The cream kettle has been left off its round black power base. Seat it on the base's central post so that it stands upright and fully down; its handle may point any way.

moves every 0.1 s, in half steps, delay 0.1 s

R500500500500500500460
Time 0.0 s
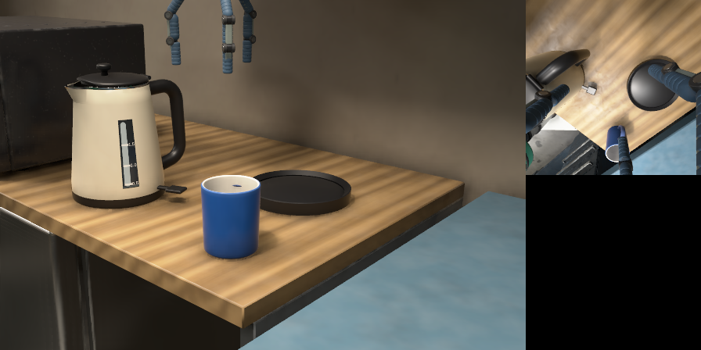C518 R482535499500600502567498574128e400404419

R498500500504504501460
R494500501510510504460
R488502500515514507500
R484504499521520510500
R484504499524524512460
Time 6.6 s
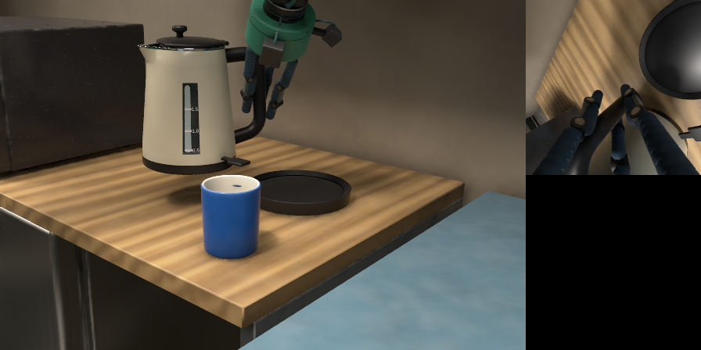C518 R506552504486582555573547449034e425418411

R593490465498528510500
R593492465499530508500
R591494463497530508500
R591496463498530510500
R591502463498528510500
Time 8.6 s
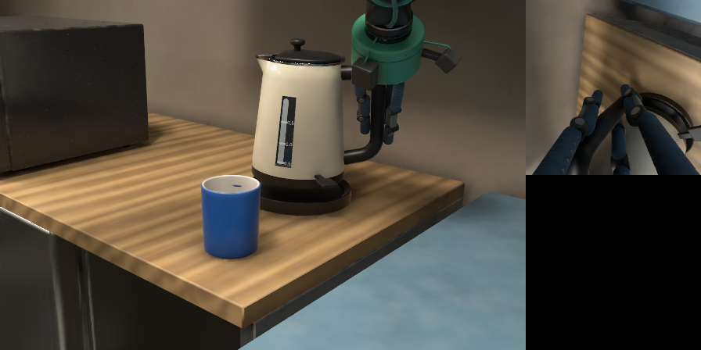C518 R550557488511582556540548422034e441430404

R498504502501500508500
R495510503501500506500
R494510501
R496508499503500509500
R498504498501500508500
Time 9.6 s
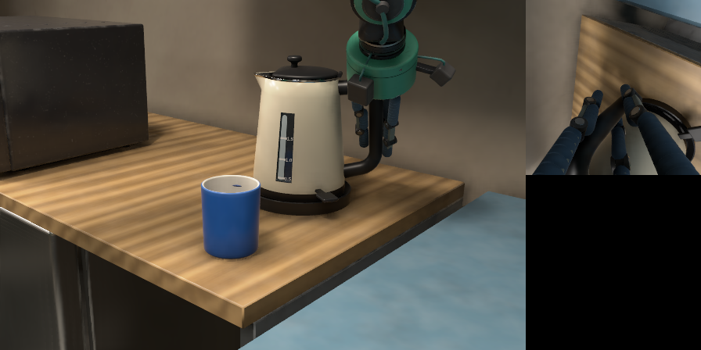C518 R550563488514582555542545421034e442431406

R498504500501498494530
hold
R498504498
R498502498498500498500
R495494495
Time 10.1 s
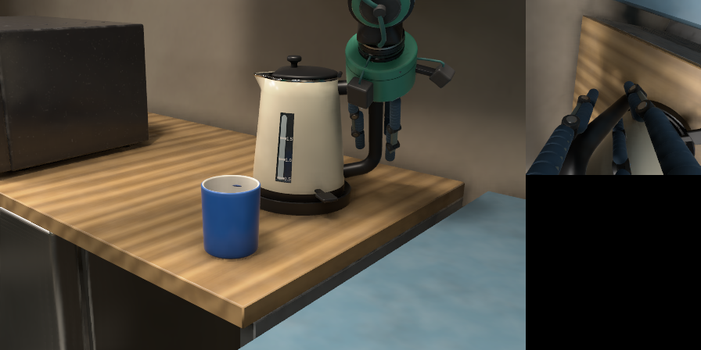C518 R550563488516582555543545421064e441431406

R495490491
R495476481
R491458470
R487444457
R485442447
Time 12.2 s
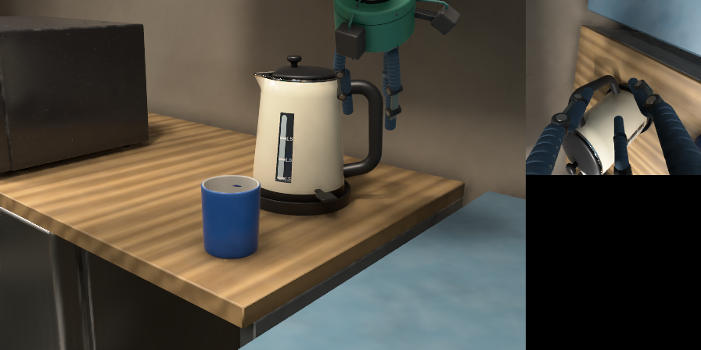C518 R543544464516582555543544421064e429413391

hold
hold
hold
hold
hold
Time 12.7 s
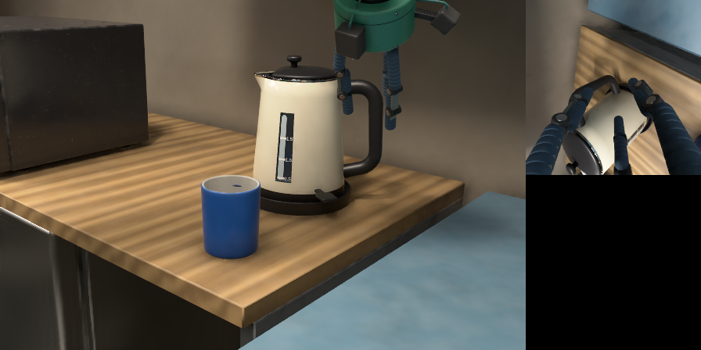C518 R543544464516582555543544421064e429413391

done
